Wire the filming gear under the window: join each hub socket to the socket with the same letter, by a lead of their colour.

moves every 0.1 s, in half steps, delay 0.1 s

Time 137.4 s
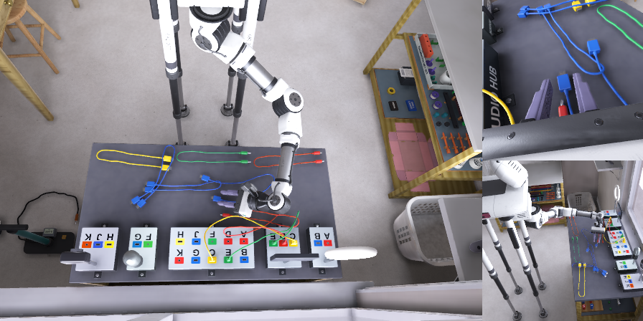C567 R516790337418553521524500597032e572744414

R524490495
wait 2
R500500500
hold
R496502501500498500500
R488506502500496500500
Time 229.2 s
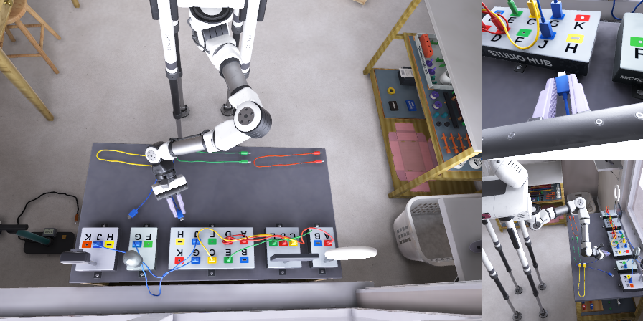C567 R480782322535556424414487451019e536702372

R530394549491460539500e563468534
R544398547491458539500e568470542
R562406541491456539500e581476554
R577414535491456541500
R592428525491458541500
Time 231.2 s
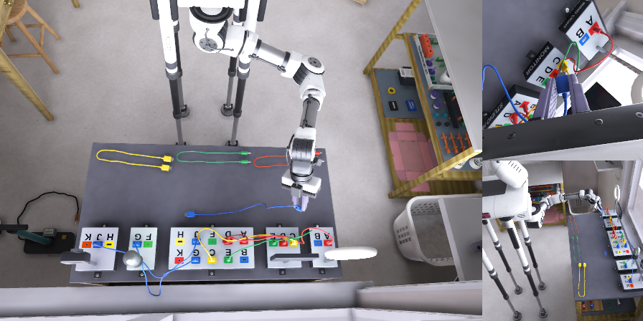C567 R584758318514586451588467466019e586728434

R585552435491460539500
R572558428493460537500
R552560433494466531500
R535556443493474523500
R517550462496484515500
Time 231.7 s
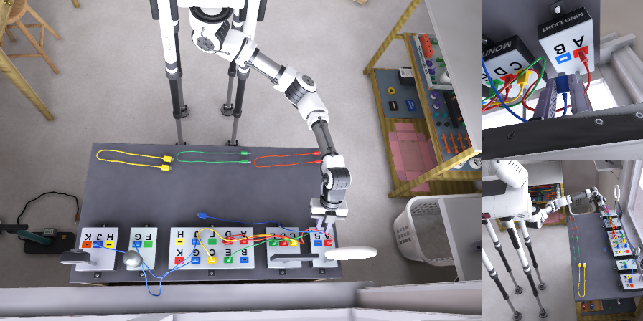C567 R602773301502585448600497499019e579735419

R505542477499492506500
R499530490
R498518496
hold
hold
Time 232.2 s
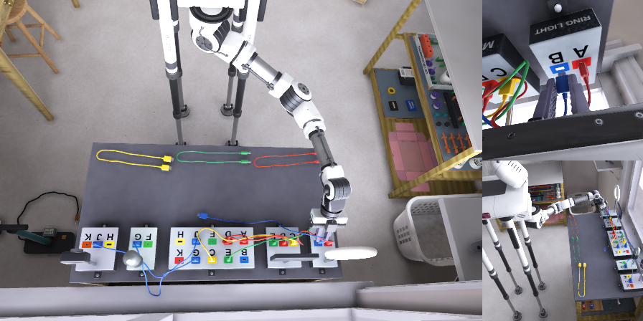C567 R603780298501585447600500502019e576737416

hold
hold
R498504498498498502500
R498508496
R499512496498500502500
R500512498
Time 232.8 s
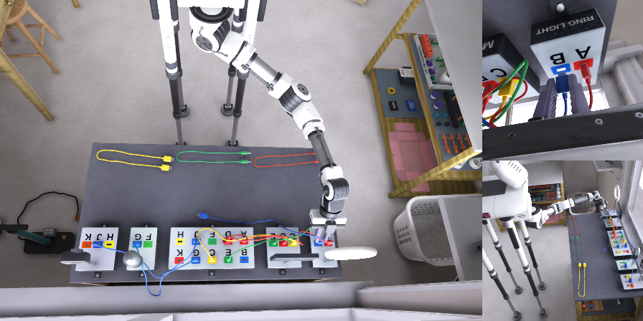C567 R603781298501585447600501503019e576738416

R498514500
R498516500
R498522498e498504500
R500530498e498504498
R500538498
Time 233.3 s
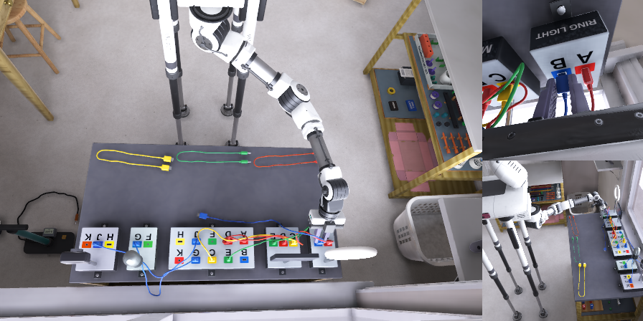C567 R603783298501584445600501503019e576739416

R498542498
R498544498
R498532498
R498520498
R498506498
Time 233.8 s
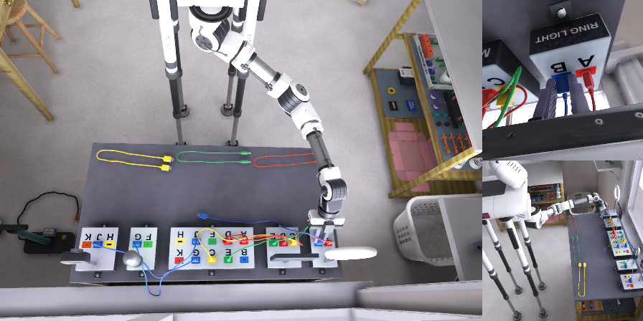C567 R603785298501583445600501503019e575740416

R498500498
R500496498
hold
hold
R498496500498500500510
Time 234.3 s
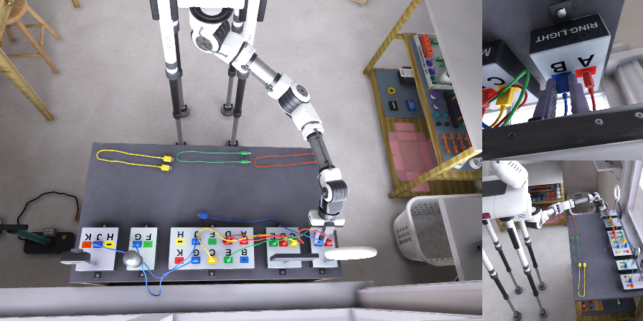C567 R603785298501585447600501503019e575739416

R498496500498500500507
hold
hold
R500498500
hold
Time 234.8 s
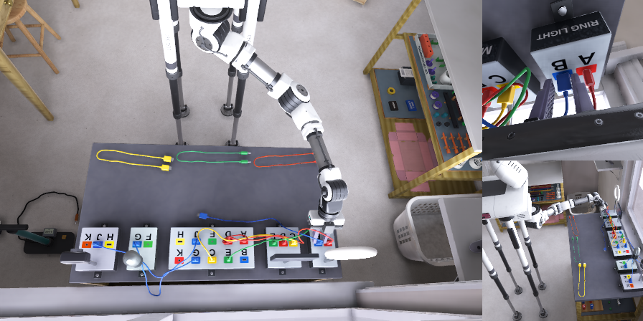C567 R602784298501584446600501503026e576739416

R500498502
R501490506
R500476512
R496460519
R483446524502498502500e518482530
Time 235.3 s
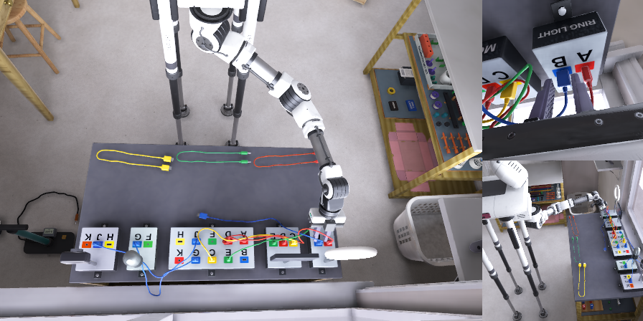C567 R602779300501584446600501503026e577739419

R467436528e520480530
R447436529507494505500e517478522
R429444527511486511500
R412458525518478516510
R404466524525472521500
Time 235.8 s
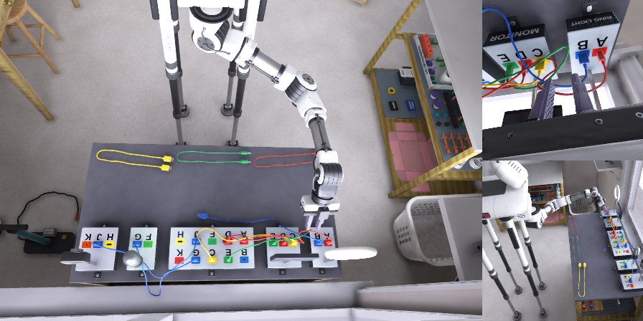C567 R587764308500588453599507514026e581734423

R396476521529468525500e492476465
R392482520530468527500e489478459
R392488520530466527500e485486458
R392492520530466527500
R389496518529468525500
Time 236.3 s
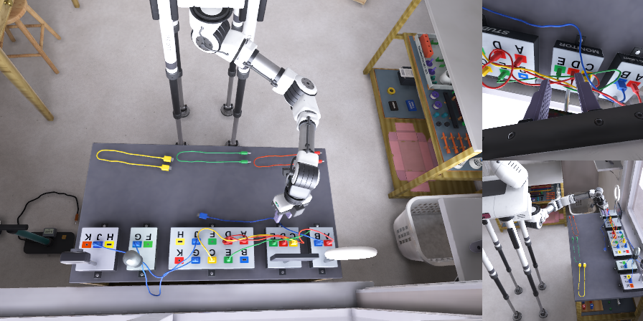C567 R559759314489597476586521546036e577730413

R387502516529468525500
R389508516529466525500e470512457
R391512516530466527500e471514463
R391516516530466527500e467524466
R391524514529466525500e464534470
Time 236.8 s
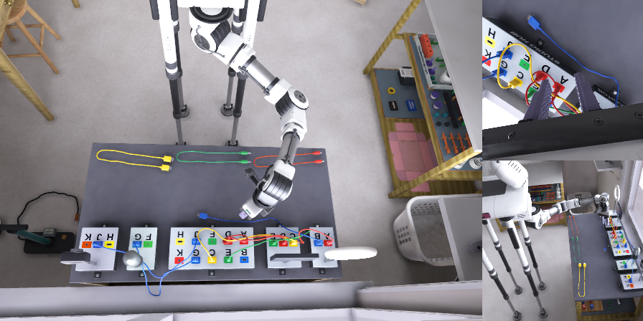C567 R529761318471596497562522575036e569734403

R397534511529468525500e465540476
R403544510530468527500e464548484
R413556511529466525500e465556494
R425568510527466525500e468560504
R442574507525470523500
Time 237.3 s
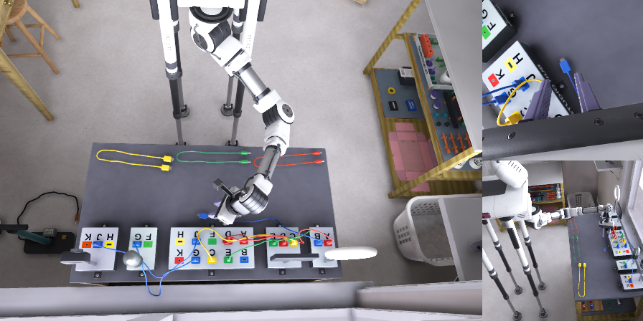C567 R504775321449585509532509594036e560747399

R464570503520476518500
R480556501514484512500
R490536501507492505500
R496518501502496502500
R500506500
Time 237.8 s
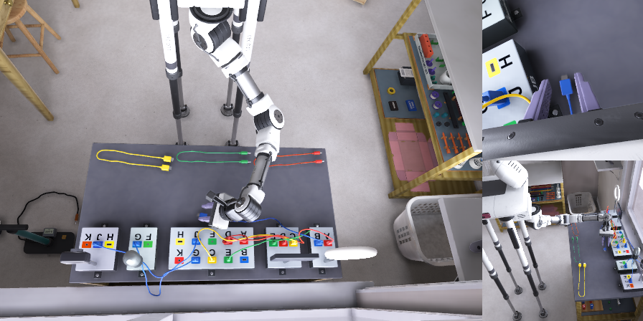C567 R498787321439579511519500598036e555756402

hold
hold
R502512500500500500493
R504524499
R504536499
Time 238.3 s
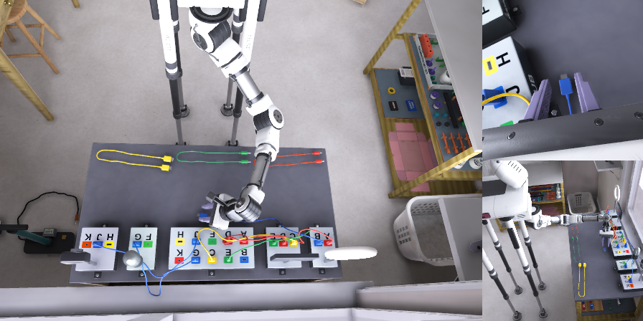C567 R499790321439579511518500598033e555757402

R502538500498500500500
R502530502
R502518504
R502508514500500502500e508504513
R501502526501498506500
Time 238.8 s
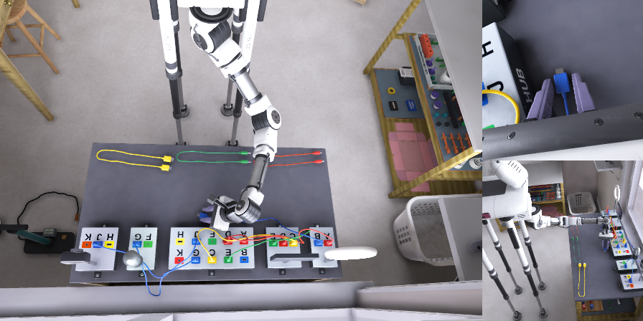C567 R500796323439578511518501598029e554760405

R503498536501498508500
R501498542504498514500
R501498540505498528500
R500498534507496537500
R499498526507498537500
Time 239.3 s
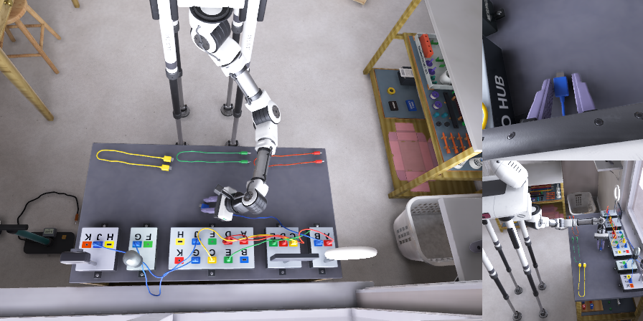C567 R500796333424565511515501599029e554769416

R498498518504500530500
R499500508502500516500
hold
R500500500
hold
hold
